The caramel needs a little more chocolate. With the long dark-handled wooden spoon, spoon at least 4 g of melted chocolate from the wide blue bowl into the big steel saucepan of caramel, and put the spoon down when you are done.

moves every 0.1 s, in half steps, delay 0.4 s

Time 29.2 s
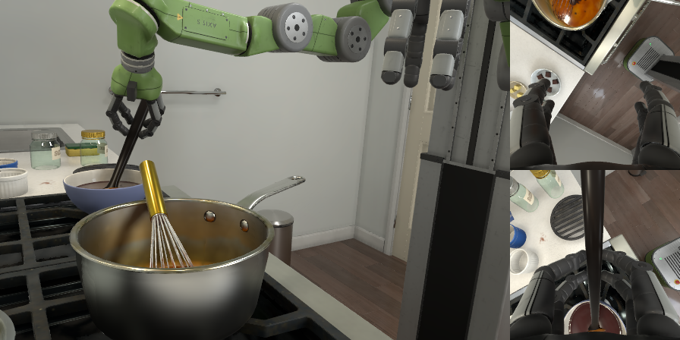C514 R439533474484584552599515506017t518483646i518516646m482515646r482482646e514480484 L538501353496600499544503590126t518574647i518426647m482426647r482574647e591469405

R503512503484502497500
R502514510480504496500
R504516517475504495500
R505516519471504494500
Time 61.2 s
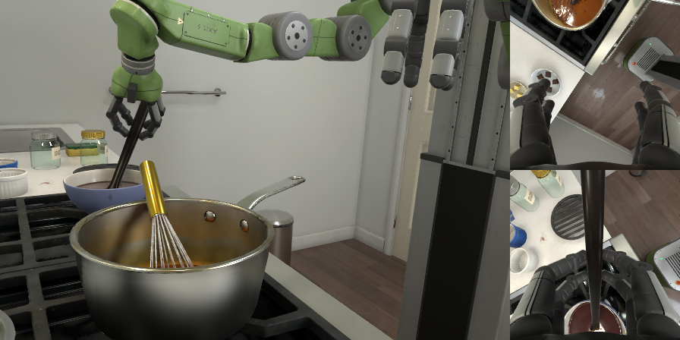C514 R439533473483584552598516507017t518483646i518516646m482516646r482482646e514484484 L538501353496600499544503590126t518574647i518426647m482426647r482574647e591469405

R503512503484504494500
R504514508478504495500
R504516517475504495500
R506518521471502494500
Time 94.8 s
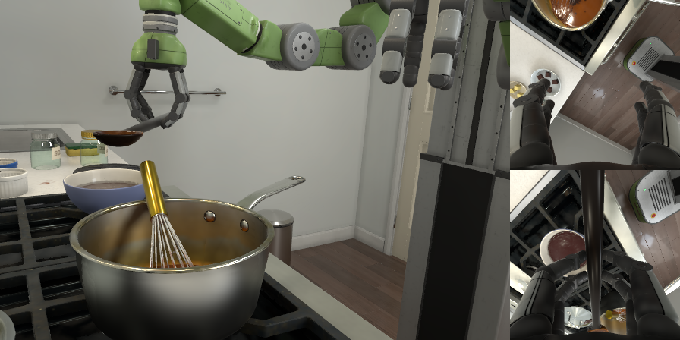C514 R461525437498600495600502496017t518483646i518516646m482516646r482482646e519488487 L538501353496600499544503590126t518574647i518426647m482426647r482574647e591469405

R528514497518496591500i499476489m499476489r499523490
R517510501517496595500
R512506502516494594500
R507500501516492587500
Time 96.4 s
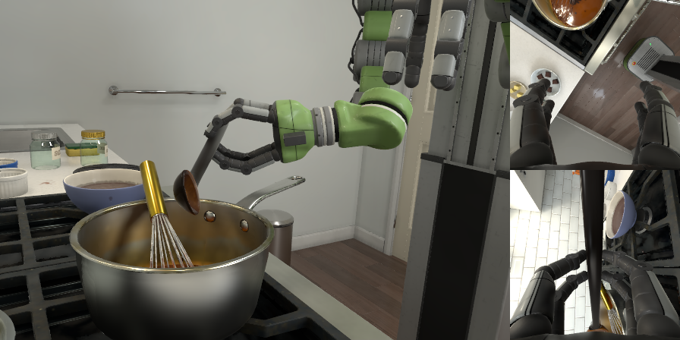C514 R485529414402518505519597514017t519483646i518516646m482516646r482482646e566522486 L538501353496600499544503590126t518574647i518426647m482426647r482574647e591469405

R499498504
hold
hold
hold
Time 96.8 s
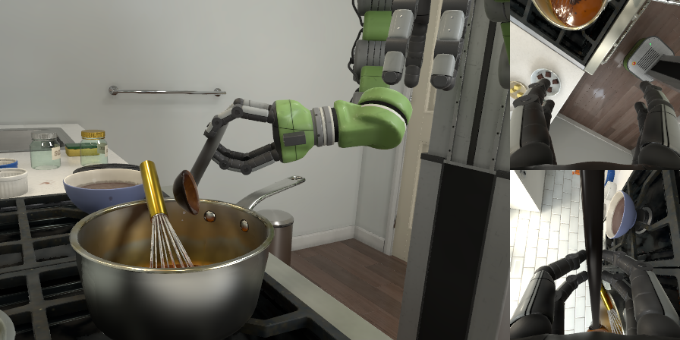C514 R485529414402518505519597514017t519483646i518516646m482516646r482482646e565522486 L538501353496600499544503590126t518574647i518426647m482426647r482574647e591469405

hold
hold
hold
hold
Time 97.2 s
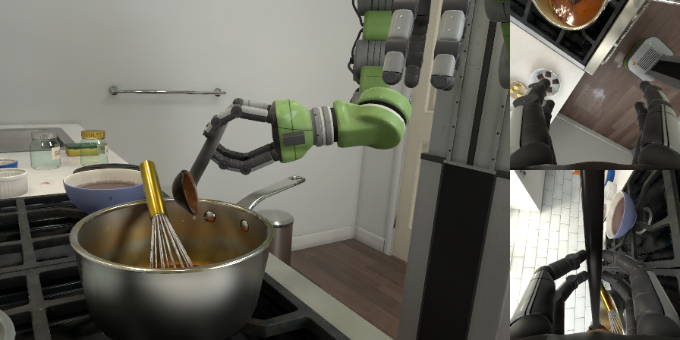C514 R485529414402518505519597514017t519483646i518516646m482516646r482482646e565522486 L538501353496600499544503590126t518574647i518426647m482426647r482574647e591469405

hold
hold
hold
hold
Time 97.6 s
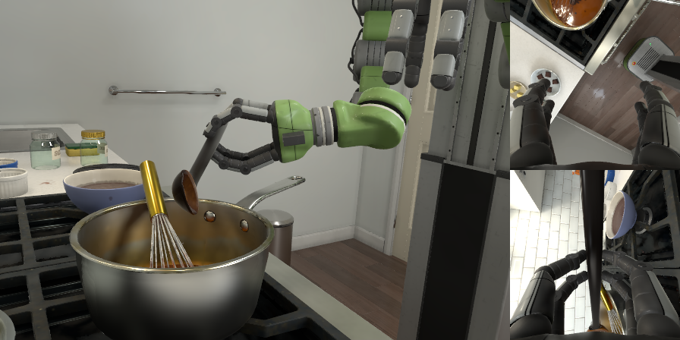C514 R485529414402518505519597514017t519483646i518516646m482516646r482482646e565522486 L538501353496600499544503590126t518574647i518426647m482426647r482574647e591469405

hold
hold
hold
hold
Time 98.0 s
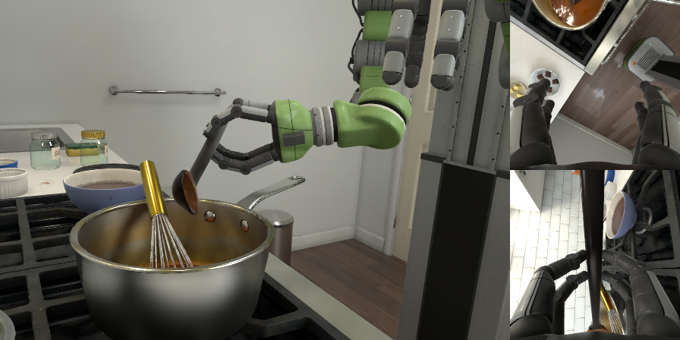C514 R485529414402518505519597514017t519483646i518516646m482516646r482482646e565522486 L538501353496600499544503590126t518574647i518426647m482426647r482574647e591469405

hold
R500496503497502487500
R500496503496504473500
R500494503494504464500
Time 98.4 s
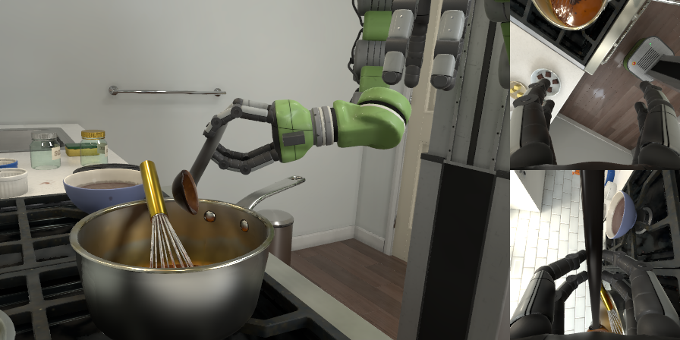C514 R485529414402518505519597514017t519483646i518516646m482516646r482482646e565522486 L538501353496600499544503590126t518574647i518426647m482426647r482574647e591469405

R499494504493504458500
R497492503493506455500
R496492502493506452500
R496492502493504450500
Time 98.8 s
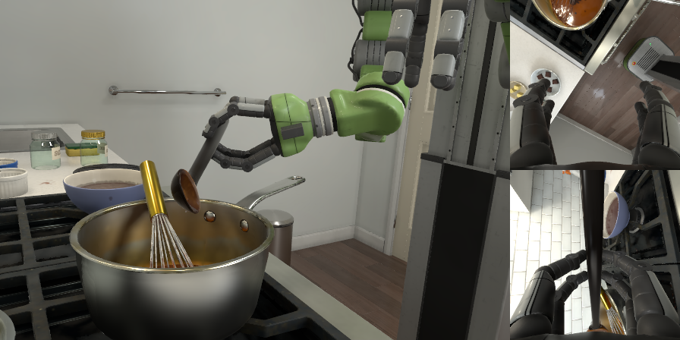C514 R485529414405530507531594512017t519483646i518516646m482516646r482482646e565521485 L538501353496600499544503590126t518574647i518426647m482426647r482574647e591469405

R495490503489504447500
R491488508491506443500
R484484510490504437500
R473478517487504434500
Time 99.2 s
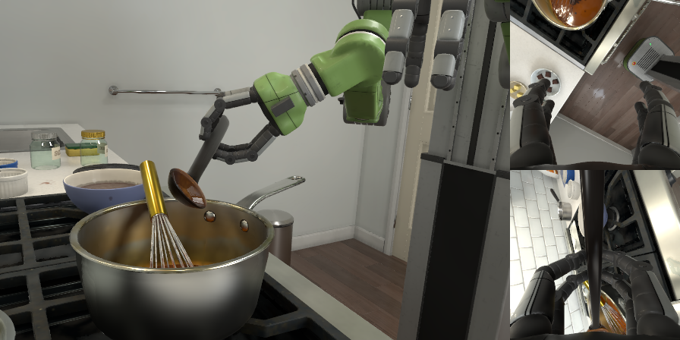C514 R485529414420559508560580506017t519483646i518516646m482516646r482482646e560516480 L538501353496600499544503590126t518574647i518426647m482426647r482574647e591469405

R459478531487502434500
R428478562489502439500
R397482602491502445500
R377490648492502462500
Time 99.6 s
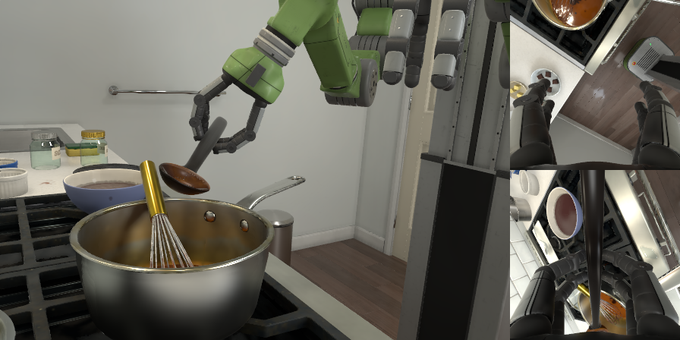C514 R482527415457590504590544499017t519483646i518516646m482516646r482482646e546502474 L538501353496600499544503590126t518574647i518426647m482426647r482574647e591469405

R372502682497502482500
R380520697504502495500
R397534690509500502500
R431536643516500506500
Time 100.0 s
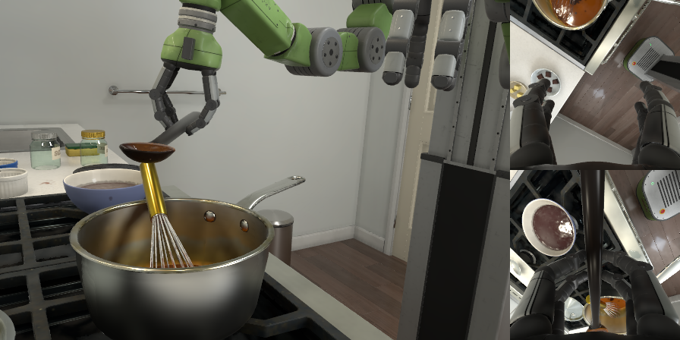C514 R467524429491600499600509496017t519483646i518516646m482516646r482482646e529491478 L538501353496600499544503590126t518574647i518426647m482426647r482574647e591469405

R463528589520500507500
R485516550528500507500
R497508531530498507500
R503502515532498508500
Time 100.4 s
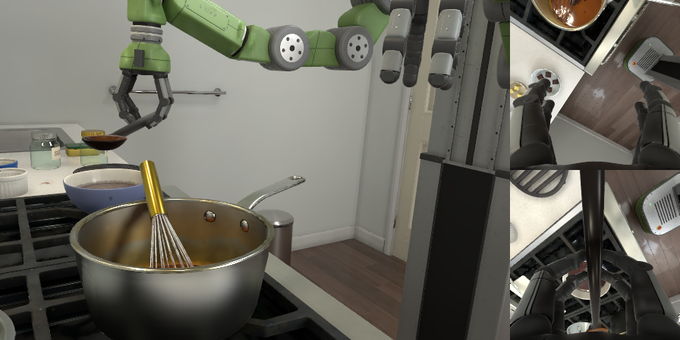C514 R442530471495600503600505496017t519483646i518516646m482516646r482482646e514490498 L538501354496600499544503590126t518574647i518426647m482426647r482574647e591469405

R504500501530498507500
R502498491529496509500
R500496484528494510500
R501498483526496509500
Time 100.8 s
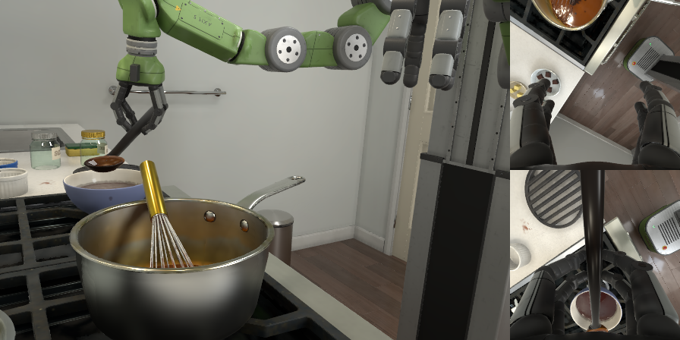C514 R439533479491598519600509498017t519483646i518516646m482516646r482482646e513490498 L538501353496600499544503590126t518574647i518426647m482426647r482574647e591469405

R501498483522498505500
R503502484517498501500
R503502487514498502500
R503502490513500500500
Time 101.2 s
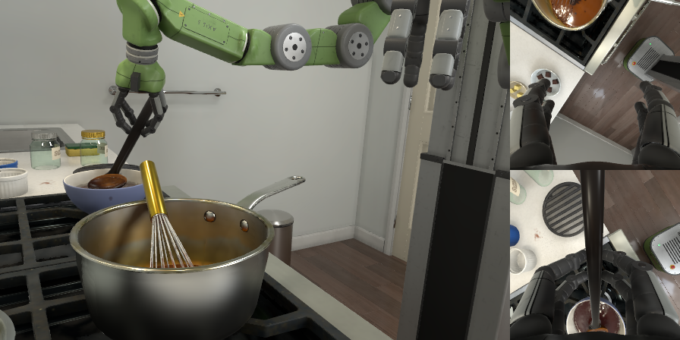C514 R439533477485591539599515503017t519483646i518516646m482516646r482482646e515489492 L538501353496600499544503590126t518574647i518426647m482426647r482574647e591469405

R502502494510500501500
hold
R504498501
hold
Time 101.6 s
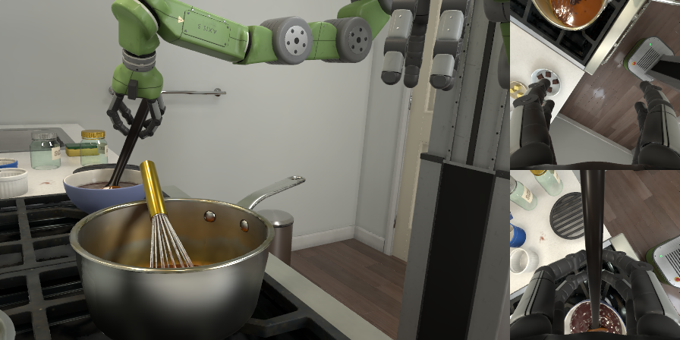C514 R438533474483585550599516506017t519483646i518516646m482516646r482482646e514486486 L538501353496600499544503590126t518574647i518426647m482426647r482574647e591469405

hold
hold
hold
hold
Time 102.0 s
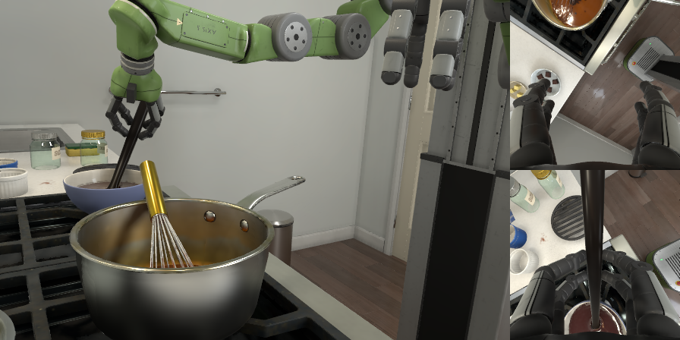C514 R438533473483583553598516507017t519483646i518516646m482516646r482482646e514484484 L538501353496600499544503590126t518574647i518426647m482426647r482574647e591469405

R504500501
hold
hold
hold
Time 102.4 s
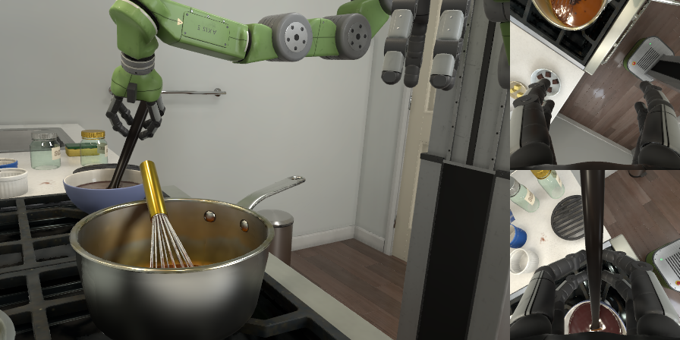C514 R438533473483583553599516507017t519483646i518516646m482516646r482482646e514484484 L538501353496600499544503590126t518574647i518426647m482426647r482574647e591469405

hold
R503502500494502498500
R503508500488502495500
R502510504483504496500
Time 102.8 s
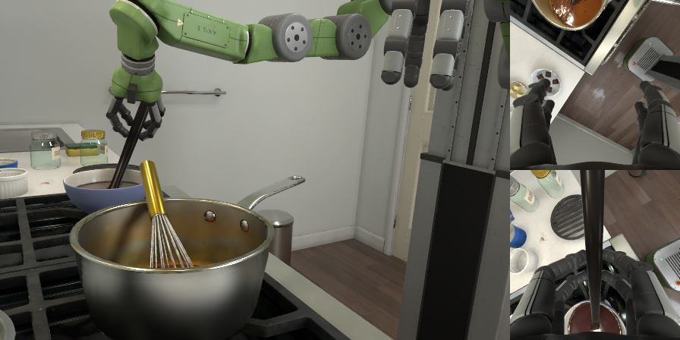C514 R439534473483583553599516507017t519483646i518516646m482516646r482482646e514485483 L538501353496600499544503590126t518574647i518426647m482426647r482574647e591469405

R504512511480504496500
R504514517475504495500
R505518522471502494500
R504520524464504493500
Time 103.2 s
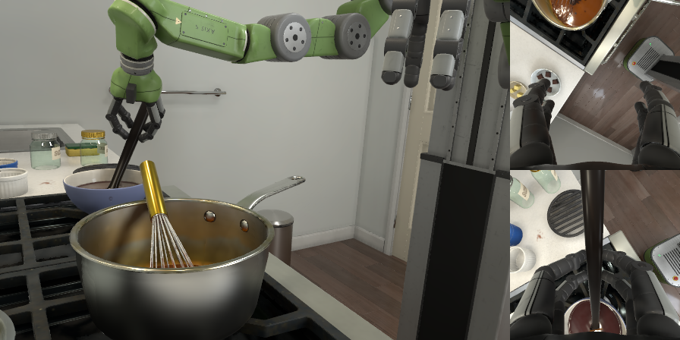C514 R439535473485586548599514505017t519483646i518516646m482516646r482482646e513484484 L538501353496600499544503590126t518574647i518426647m482426647r482574647e591469405

R505524525460504492500
R505528522457502493500
R505526519458502494500
R500512516468502494500
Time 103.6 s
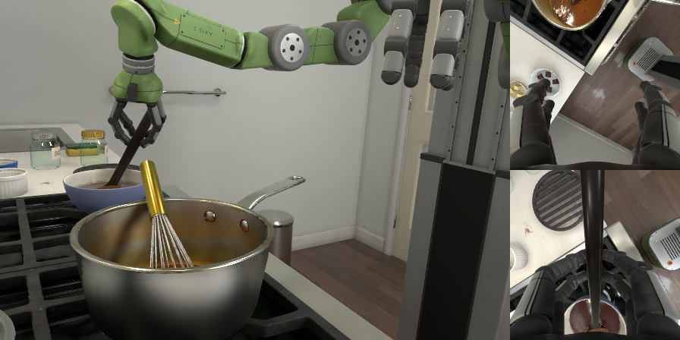C514 R439540476491595528599510499017t519483646i518516646m482516646r482482646e514491493 L538501353496600499544503590126t518574647i518426647m482426647r482574647e591469405

R494498516478500495500
R489488522487500494500
R485484527491500495500
R487484525494500498500
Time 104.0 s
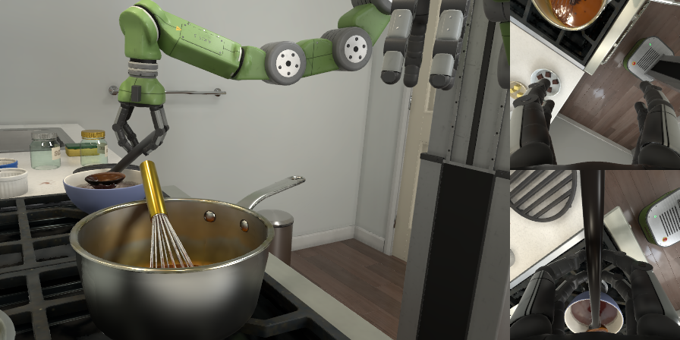C514 R440545478495600503600505496017t519483646i518516646m482516646r482482646e514497501 L538501354496600499544503590126t518574647i518426647m482426647r482574647e591469405

R488484524496500499500
R495486519
R497486513
R499488507
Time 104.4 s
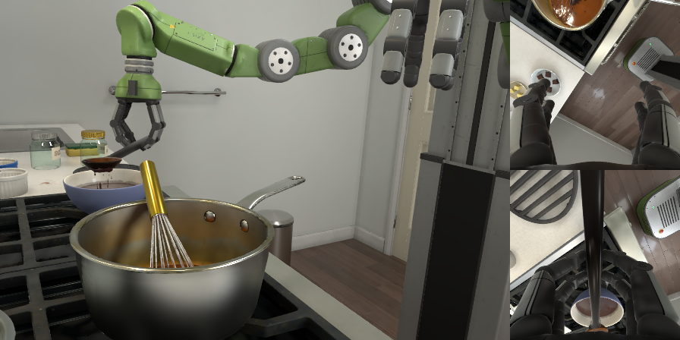C514 R437543482499600494600501495017t519483646i518516646m482516646r482482646e511496506 L538501353496600499544503590126t518574647i518426647m482426647r482574647e591469405

R501490506
R501492506
R501492506
R501492506
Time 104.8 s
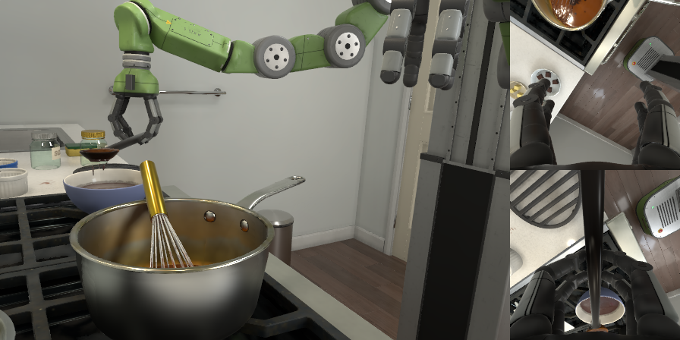C514 R435541486499600493600500495017t519483646i518516646m482516646r482482646e509494508 L538501354496600499544503590126t518574647i518426647m482426647r482574647e591469405

R503494505
R505494504
R508492494
R526470444503500500500
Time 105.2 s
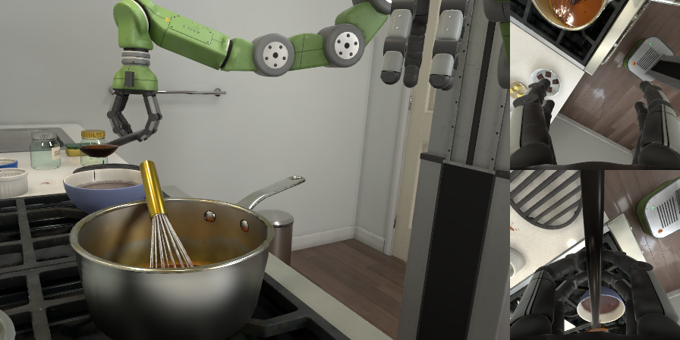C514 R434539486499600493600500495017t519483646i518516646m482516646r482482646e509493509 L538501353496600499544503590126t518574647i518426647m482426647r482574647e591469405

R556446380
R597430302503500500500
R635432251
R664460244499498504500
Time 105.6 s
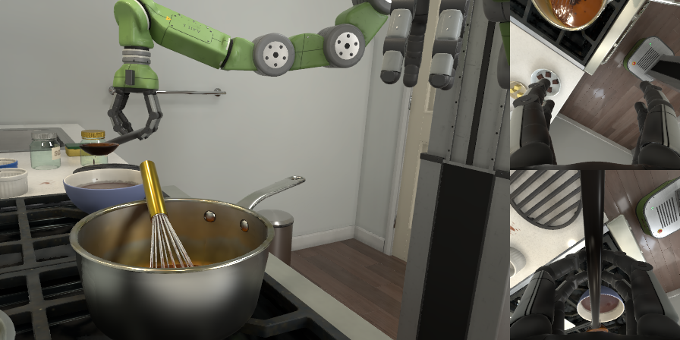C514 R435538486499600493600500495017t519483646i518516646m482516646r482482646e509492509 L538501354496600499544503590126t518574647i518426647m482426647r482574647e591469405

R674494273498498514500
R648520344503498531500t499517493m501477490
R606522414509500552500
R564522467512500573500
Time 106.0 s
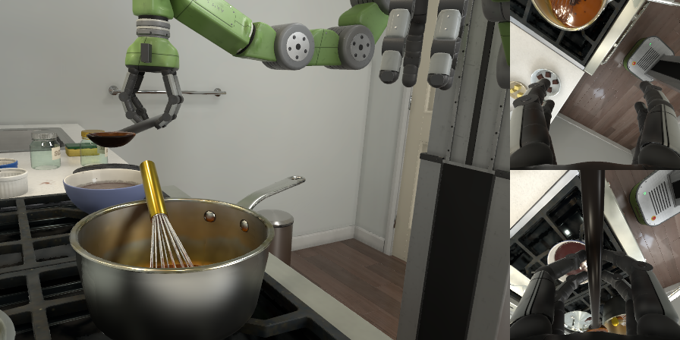C514 R456525444499600495600501495017t519483646i518516646m482516646r482482646e517488490 L538501354496600499544503590126t518574647i518426647m482426647r482574647e591469405

R539516491516498587500
R523512501518496593500
R513508500517494595500
R507502501515492591500
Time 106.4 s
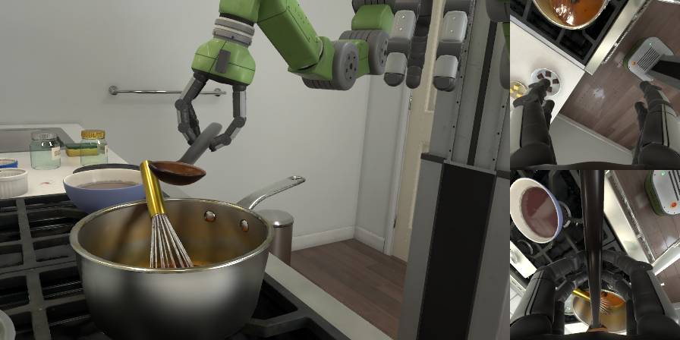C514 R483529414464593501593536497017t518483646i518516646m482516646r482482646e544502474 L538501353496600499544503590126t518574647i518426647m482426647r482574647e591469405

R504498501516490581500
R502498501512492564500
R502502501506494546500
R502500504501496527500
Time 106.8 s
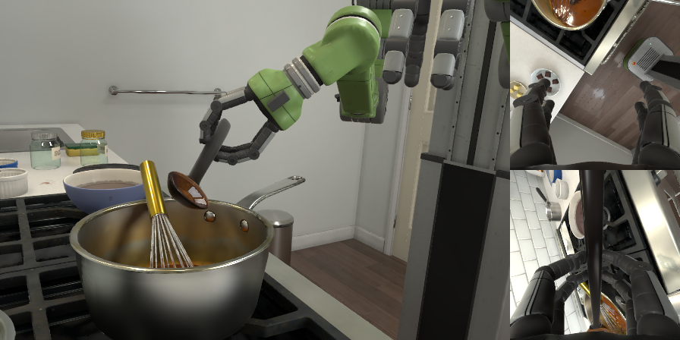C514 R485530414419558508558581506017t518483646i518516646m482516646r482482646e558514479 L538501353496600499544503590126t518574647i518426647m482426647r482574647e591469405

hold
hold
R500500503
hold
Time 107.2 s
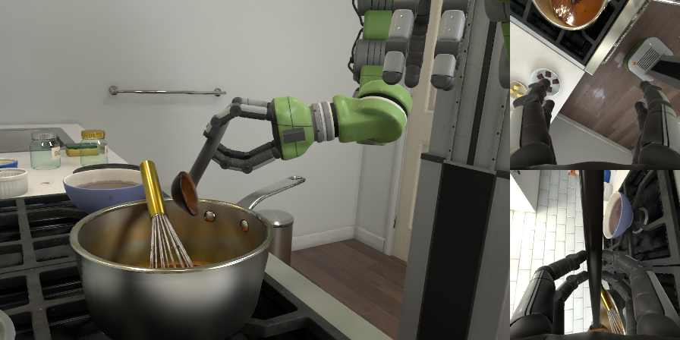C514 R485529414402520506521597514017t518483646i518516646m482516646r482482646e565522485 L538501353496600499544503590126t518574647i518426647m482426647r482574647e591469405

hold
hold
hold
hold
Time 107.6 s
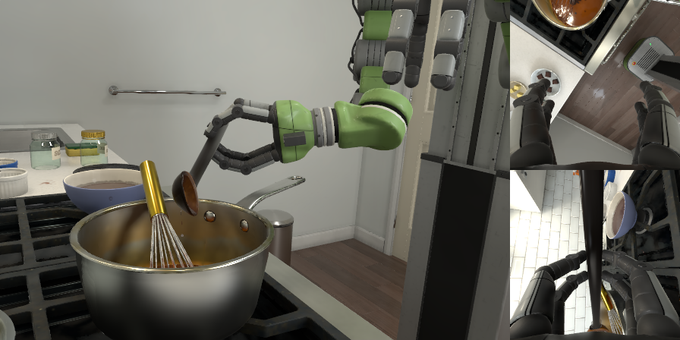C514 R485529414402518506518597514017t518483646i518516646m482516646r482482646e566523486 L538501353496600499544503590126t518574647i518426647m482426647r482574647e591469405

hold
R499498504
hold
hold
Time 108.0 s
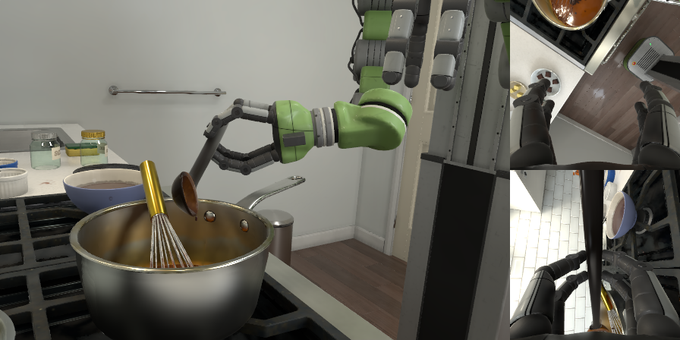C514 R485529414402518506518597514017t518483646i518516646m482516646r482482646e565523486 L538501353496600499544503590126t518574647i518426647m482426647r482574647e591469405

hold
hold
hold
R500496503499502486500
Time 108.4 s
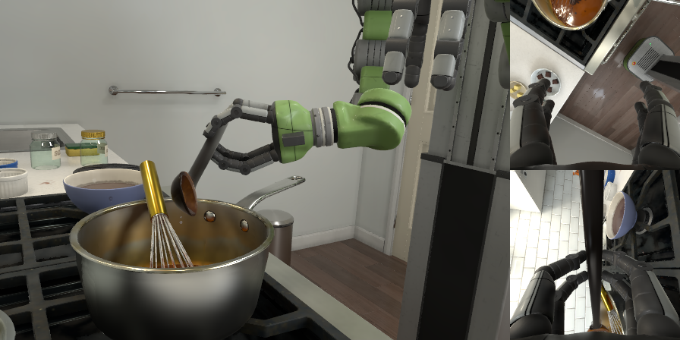C514 R485529414402518506518597514017t518483646i518516646m482516646r482482646e565523486 L538501353496600499544503590126t518574647i518426647m482426647r482574647e591469405

R500496503495504472500
R500492503494504464500
R500494503495504459500
R497492503493504455500
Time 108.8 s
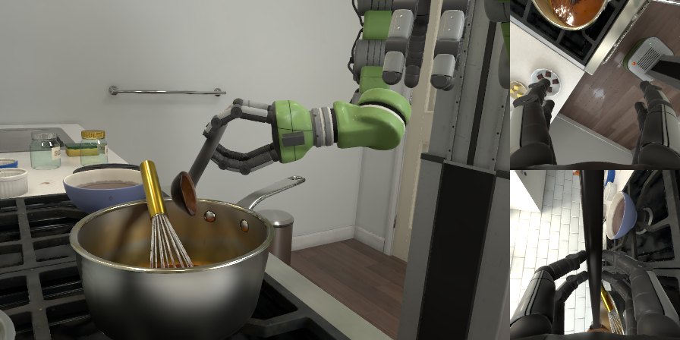C514 R485529414402521506522597514017t518483646i518516646m482516646r482483646e565523485 L538501353496600499544503590126t518574647i518426647m482426647r482574647e591469405

R495492503491506451500
R496492502490506450500
R495490503491504448500
R491488508491504443500
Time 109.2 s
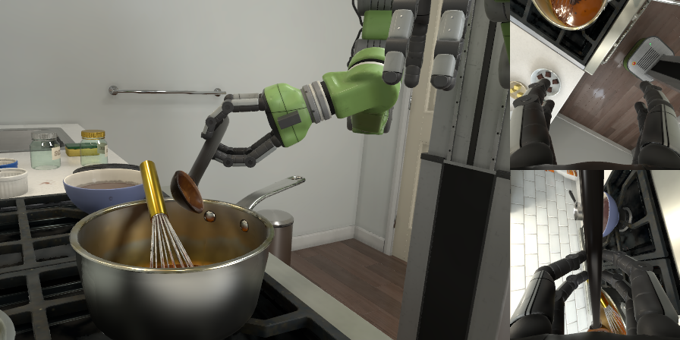C514 R485529414411544507545589510017t518483646i518516646m482516646r482482646e563520483 L538501353496600499544503590126t518574647i518426647m482426647r482574647e591469405

R484482510488504436500
R473480517488504433500
R460478529487502434500
R428478562489502439500
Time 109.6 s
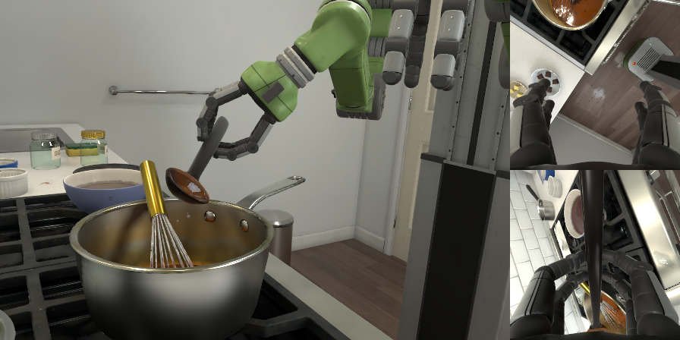C514 R484529414432573506574568503017t518483646i518516646m482516646r482482646e556512477 L538501353496600499544503590126t518574647i518426647m482426647r482574647e591469405

R397482602489502447500
R376490649494502464500
R372502682498502480500
R380520697504500495500
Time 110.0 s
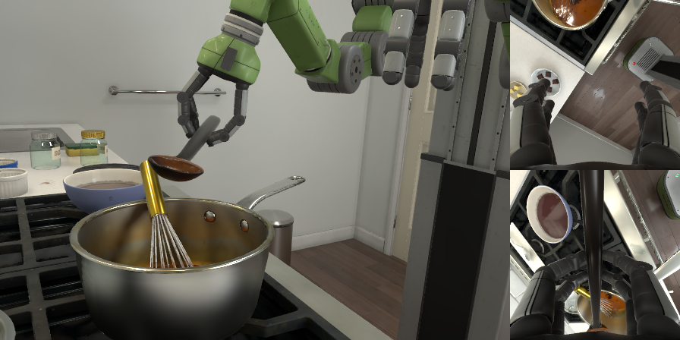C514 R476525420478598500597522497017t518483646i518516646m482516646r482482646e535495475 L538501353496600499544503590126t518574647i518426647m482426647r482574647e591469405

R396534687509500502500
R431536643516500506500
R461526590520500507500
R486516551528500507500
